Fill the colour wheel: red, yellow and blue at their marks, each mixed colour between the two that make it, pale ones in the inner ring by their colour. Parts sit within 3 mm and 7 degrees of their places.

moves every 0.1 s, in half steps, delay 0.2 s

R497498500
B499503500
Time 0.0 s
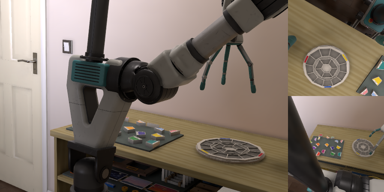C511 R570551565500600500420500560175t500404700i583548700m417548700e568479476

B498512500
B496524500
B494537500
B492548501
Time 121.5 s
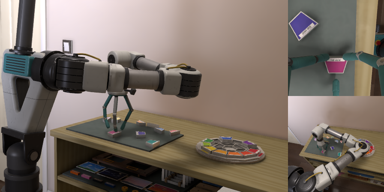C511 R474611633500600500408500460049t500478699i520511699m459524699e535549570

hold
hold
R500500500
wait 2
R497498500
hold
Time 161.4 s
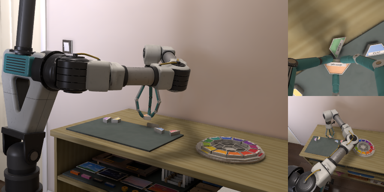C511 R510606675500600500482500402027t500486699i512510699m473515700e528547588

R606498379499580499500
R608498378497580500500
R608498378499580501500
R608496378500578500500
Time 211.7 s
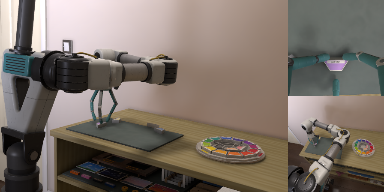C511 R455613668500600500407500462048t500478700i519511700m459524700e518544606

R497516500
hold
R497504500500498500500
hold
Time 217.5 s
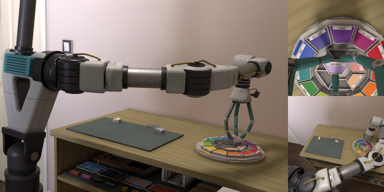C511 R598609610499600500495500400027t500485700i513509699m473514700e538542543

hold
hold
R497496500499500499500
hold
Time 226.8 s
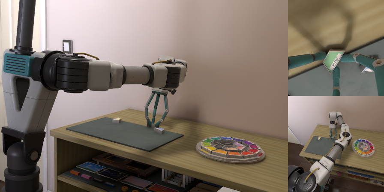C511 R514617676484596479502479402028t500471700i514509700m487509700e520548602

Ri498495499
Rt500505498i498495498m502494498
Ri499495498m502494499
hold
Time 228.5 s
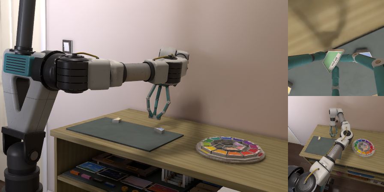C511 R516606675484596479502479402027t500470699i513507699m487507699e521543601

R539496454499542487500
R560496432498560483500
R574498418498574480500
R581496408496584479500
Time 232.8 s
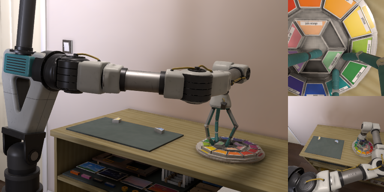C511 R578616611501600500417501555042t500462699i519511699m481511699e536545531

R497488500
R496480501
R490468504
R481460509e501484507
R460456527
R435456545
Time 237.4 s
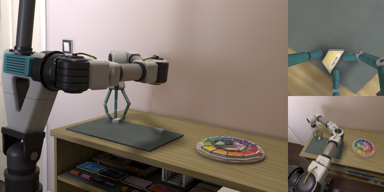C511 R469616694500600500410500543042t500462699i519511699m481511699e510545615

hold
Rt500506500i495497500m505497500
hold
Rt500506500i495497500m505497500
Rt500505500i498499500
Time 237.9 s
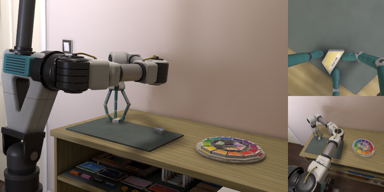C511 R469617694500600500410500543036t500465699i517509699m483510699e510546615

hold
Rt500504500
Rt500504501i499499500
Rt500505501m501498500
Ri498498501
Rt500504499i498497500m502497500
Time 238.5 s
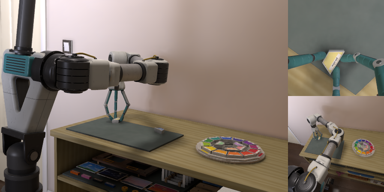C511 R469616694500600500410500543028t500471700i514509700m486509700e510546615

Rt500503498i498496500m502496499
Rt500501498i498495499m503495499
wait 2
R499480499
R499460499
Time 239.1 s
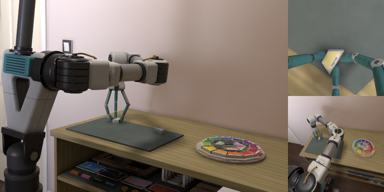C511 R469616694500600500410500543027t500469699i513506700m488506700e510546615

R503442494
R506440489
R507456490
R503474494
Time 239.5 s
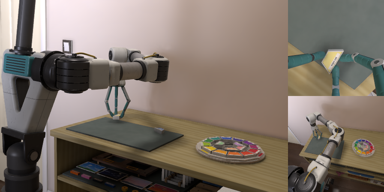C511 R469611693500600500410500543027t500469699i513506700m488506700e510543615

hold
hold
hold
R503498494
R512498486501496499500
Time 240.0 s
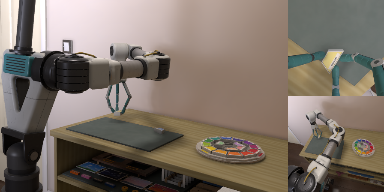C511 R470606692500600500410500543027t500469699i513506700m488506700e511541614

R535498467501492499500
R558498445500486500500
R585498421500480500500
R604498403499474501500
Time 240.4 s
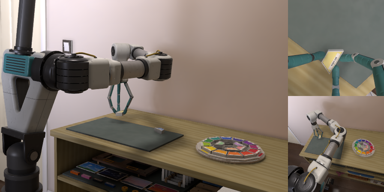C511 R475606688500600500408500540027t500469699i513506700m488506700e515541609

R616498392500470500500
R620498388499470499500
R620496388499470499500e560498366
R620496388499470499500e550496367
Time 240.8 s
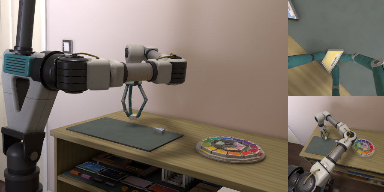C511 R491607674500600501404500527027t500469699i513506700m488506700e525542595

R620496388497470500500
R620498388497470500500
R621498390497470500500
R621498390500470500500
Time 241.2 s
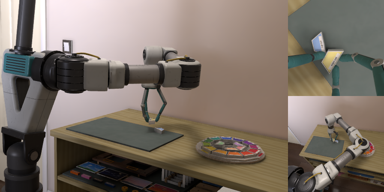C511 R512606655500600500401500510027t500469699i513506700m488506700e534541572

R621496390500470500500
R620496388499470499500
R620496388499470499500
R620498388499470499500e491496392
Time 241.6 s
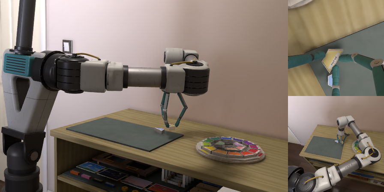C511 R535606635500600500400500491026t500469699i512506700m488506700e538542546

R623498388499470499500
R621498390499470499500
R618500392500470497500
R613506395500470497500
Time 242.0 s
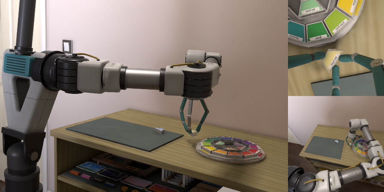C511 R553607618500600500403500476026t500469699i512506700m488506700e537542533

R595510409500474497500
R575512428499480499500
R546510456
R523506478499494499500
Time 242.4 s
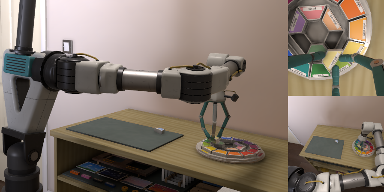C511 R571608602500600500408500461026t500469699i512506700m488506700e534542521

R507502490
hold
hold
hold
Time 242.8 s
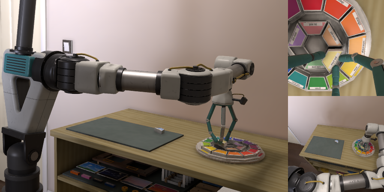C511 R576610597500600500410500457026t500469699i512506700m488506700e533543519

hold
hold
R496496501
hold
R494496503501500501500
R496496501
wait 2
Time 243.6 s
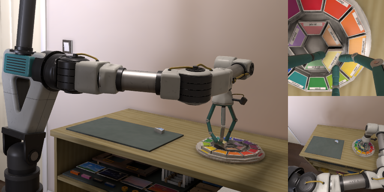C511 R576610597500600500410500457026t500469699i512506700m488506700e533543519

R496504501
R496512501500498500500
R496520501
R497524500
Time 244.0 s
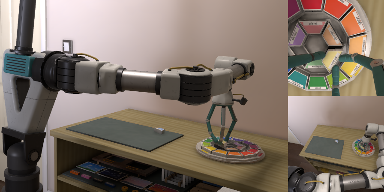C511 R576610598500600500410500457026t500469699i512506700m488506700e533543519

R497524500
R497520500
hold
hold
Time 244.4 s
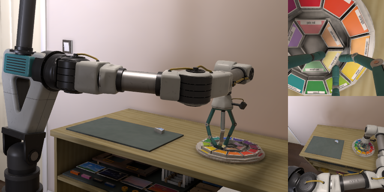C511 R576614598500600500410500456026t500469699i512506700m488506700e534544519

hold
Rt500493500i505503500m495503500
Ri504502499m496502499
Rt500492500i504502499
Ri504503500m495503500
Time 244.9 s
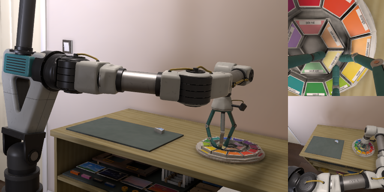C511 R576615598500600500410500456027t500468699i513506700m488506699e533544519

Rt500499500
Rt500502500
hold
Rm498503501
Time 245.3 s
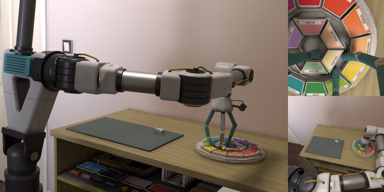C511 R576616598500600500410500456041t500460699i518510700m482510699e534544519

Rm497504502
hold
Rm496505502
hold
Rm496506501
Rm495506500
R494494500m496506500
R494486500m497506500
R491476503
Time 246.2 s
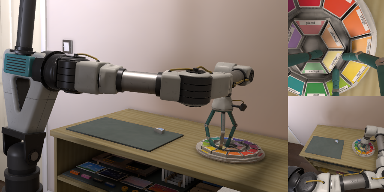C511 R576616598500600500410500456042t500462699i519510700m481511699e533544519

R487464507
R475458521500498500500m497504502
R455456540500496500500m498501502
R432462565m499497501e510488537
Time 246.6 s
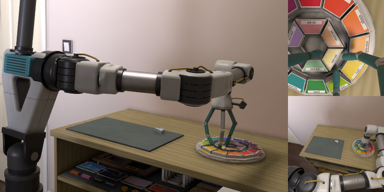C511 R576613598500600500410500456042t500462699i519510700m481513699e534543519

R412474584499494499500m500494500
R397484598499494499500m499494500
R390494605500494500500m495497501
R389496606500494500500m498501500
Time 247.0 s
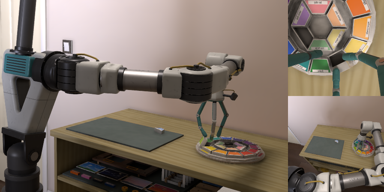C511 R567607607500600500411500454039t500462699i519510700m484509699e535542524

R386498606501494501500i499501500m500504500
R387498608500494500500m501504500
R387498608500492500500e503498596
R390502605
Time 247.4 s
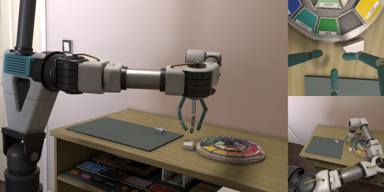C511 R549606625500600500413500451042t500462699i519511700m480509700e537542537

R390508602503494500500
R400516592501494501500
R418522576501494501500
R441520554
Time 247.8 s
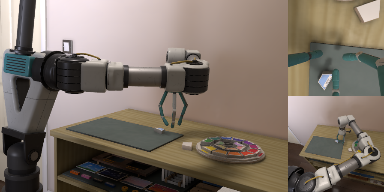C511 R531607642501600500415500448042t500462699i519511700m480511700e537541554

R465516530
R483510514
hold
hold
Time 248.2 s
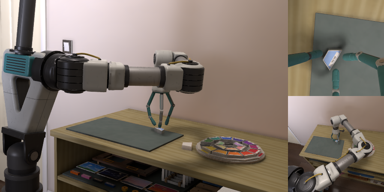C511 R520610653500600500416500446042t500462699i519511700m480511700e536543566

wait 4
R497498497
hold
hold
hold
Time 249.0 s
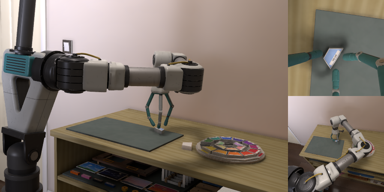C511 R519611654500600500416500446042t500462699i519511700m481511700e536544566

R497508500
R499520501
R499526501
R497524500
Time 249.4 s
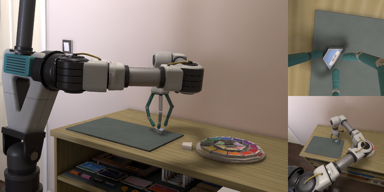C511 R519613654500600500416500446042t500462699i519511700m481511700e536544566

R497516500
hold
hold
hold
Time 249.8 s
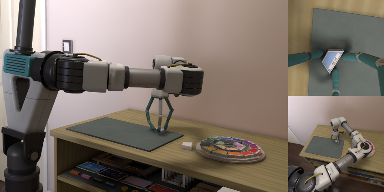C511 R519616654500600500416500446042t500462699i519511700m481511700e536546566

hold
Rt500507500i495496500m506497500
hold
Rt500507500i495497500
Ri498499500
Rt500503500
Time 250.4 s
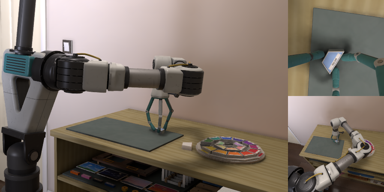C511 R519617654500600500416500446032t500468699i515508700m485508700e536546566

Rt500505500m501499499
Rt500506500i499499499m502499499
Rt500506500i498498499m502498499
Ri498497499m502497499
Rt500504499i498496499m502495499
Rt500503498i498494499m502494499
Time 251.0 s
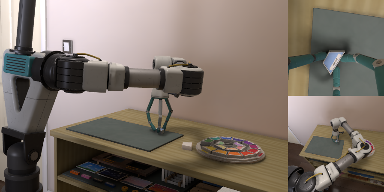C511 R519617654500600500416500446028t500472700i514509700m487509700e536546566

Rt500501498m502493499
hold
hold
R497476500
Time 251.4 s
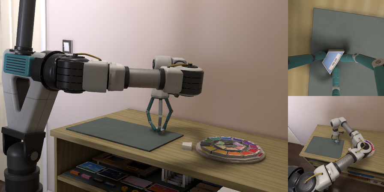C511 R519617654500600500416500446027t500470699i513507699m487507699e536546566

R499458499
R504440496
R509440492
R507454493
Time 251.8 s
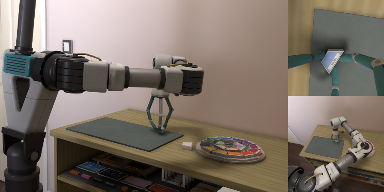C511 R519614654500600500416500446027t500468699i513506699m487505699e536545566

R504474496
hold
hold
hold
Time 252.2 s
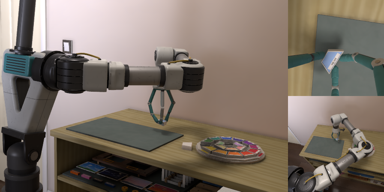C511 R521606653500600500416500446027t500468699i513506699m487505699e536542565

R500498497499504499500
R509498495499512499500
R527498485500528500500
R547496474501544499500e507496463
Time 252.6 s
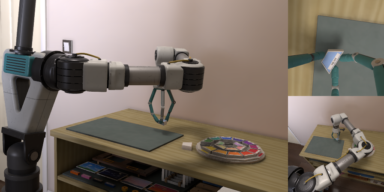C511 R521606653500600500415500447027t500468699i513506699m487505699e536542565

R567496463501564499500e507496452
R582496455501578499500e507496446
R590498450500586500500
R596498447500590500500
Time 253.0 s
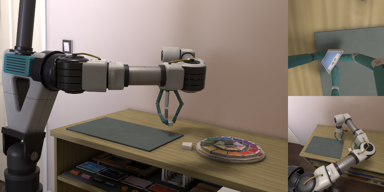C511 R530606648500600500404500471027t500468699i513506699m487505699e537541561

R596498447500592500500
R596496447500592500500
R596496447499592499500
R597496449499592499500
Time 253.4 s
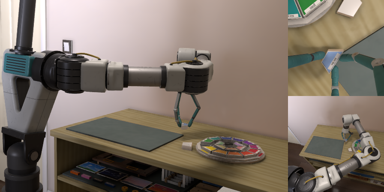C511 R546606640500600500403500522027t500468699i513506699m487505699e538541552

R597496449500592497500
R596496447501592499500
R596498447501592499500
R595498448501592499500
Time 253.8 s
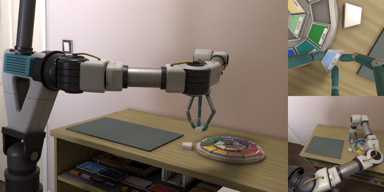C511 R563606631500600500427500569027t500468699i513506699m487505699e538542546

R593502450499590499500e500496497
R589506451499586499500
R576510458499574499500
R560512467501558499500
